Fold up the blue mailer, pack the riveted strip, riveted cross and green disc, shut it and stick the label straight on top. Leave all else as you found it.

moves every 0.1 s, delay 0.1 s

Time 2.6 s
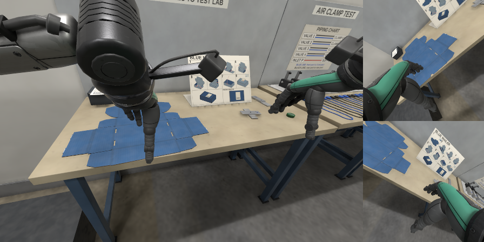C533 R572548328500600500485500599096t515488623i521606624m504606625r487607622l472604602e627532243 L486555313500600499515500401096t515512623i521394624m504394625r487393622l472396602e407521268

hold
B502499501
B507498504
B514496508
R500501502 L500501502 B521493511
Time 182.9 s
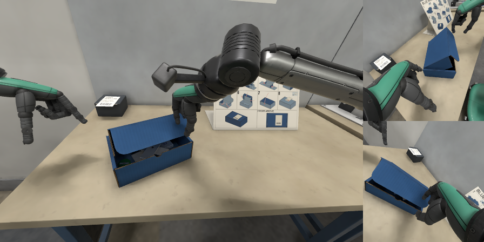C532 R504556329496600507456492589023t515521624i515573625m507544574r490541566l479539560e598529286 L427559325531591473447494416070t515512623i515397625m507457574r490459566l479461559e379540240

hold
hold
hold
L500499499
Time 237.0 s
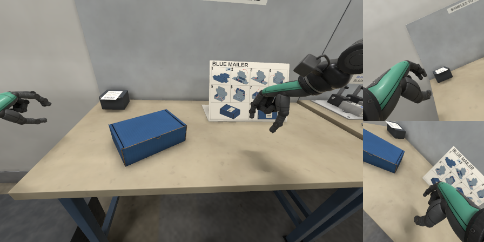C533 R563556339492600497467500594041t515508624i515585626m506544574r490541566l478539559e624532253 L389566355527563573507574433038t515480625i524426625m506427625r490460566l478461560e375553220

Lt501485497i499507499m500506498r500500498l501500498
R500499499 Lt500498500i500501500m500501500r500501500l501500500
L501500499t501489498i500507499m500507499r500500498l501500498
Lt499506501i501498501m500498501r500500501l500500501
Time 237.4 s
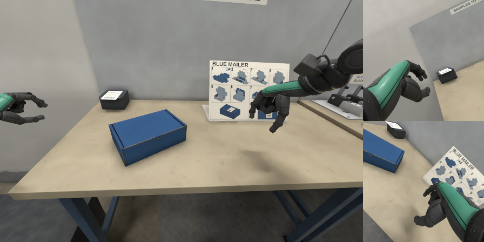C533 R563556339492600497467500594041t515508624i515585626m506544574r490541566l478539559e624532253 L387567356525561576508576436026t516472624i523431625m506430625r490460566l479461559e376559220

hold
B502499499
Li500498500 B508496496
B516492492
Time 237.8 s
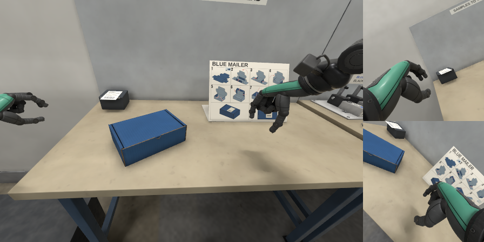C533 R563556339492600497467500594041t515508624i515585626m506544574r490541566l478539559e624532253 L387567356525561576508577436032t515476624i524430626m506429625r490460566l479461560e376559220

L501501503500500500500 B524488489
B530486487
B534484485
B536482483
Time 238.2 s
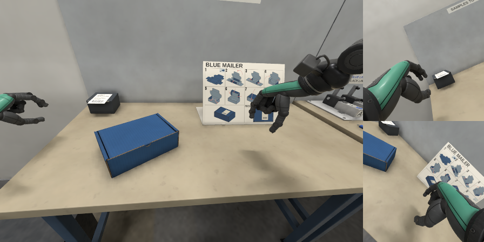C533 R563556339492600497467500594041t515508624i515585626m506544574r490541566l478539559e623532251 L387567356525560576508577436033t515477624i524429626m506429625r490460566l479461560e375559217

B536482483
B534483484
B529486486
B523488489
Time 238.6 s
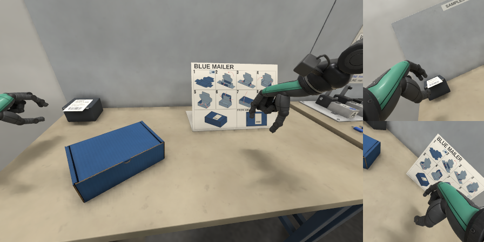C533 R563556339492600497467500594041t515508624i515585626m506544574r490541566l478539559e623532251 L387567356525561576508576436033t515477624i524429626m506429625r490460566l479461560e375559217

B516492493
hold
hold
hold
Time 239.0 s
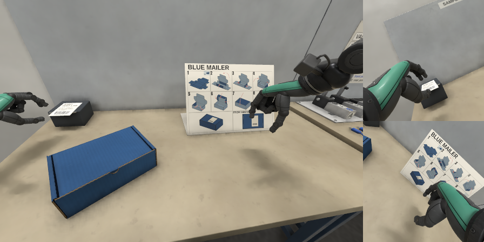C533 R563557339491600497467500594041t515508624i515585626m506544574r490541566l478539559e623532252 L387567356525561576508576436033t515477624i524429626m506429625r490460566l479461560e375559219

hold
hold
hold
hold
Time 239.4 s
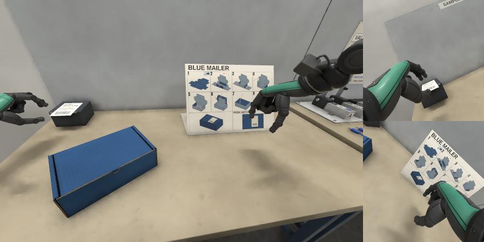C533 R563556339492600497467500594041t515508624i515585626m506544574r490541566l478539559e624532252 L387567356525561576508577436033t515477624i524429626m506429625r490460566l479461560e376559220

hold
hold
hold
L501500500
L502500500
